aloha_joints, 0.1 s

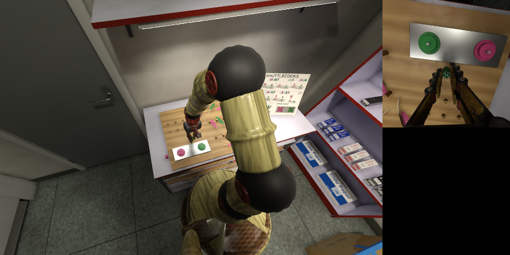R joints -1 2 42 111 1 24 -6, 439 9 74, 0 1 -100, -10 100 1, 16. Torso joints 245. Camera 41 168 902, 49 -19 -85, -35 -94 0
[-0.015, 0.039, 0.729, 1.944, 0.017, 0.424, -0.099, 0.12, 0.245]

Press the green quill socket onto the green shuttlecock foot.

[0.031, -0.039, 0.726, 2.022, -0.006, 0.432, -0.386, 0.06, 0.245]
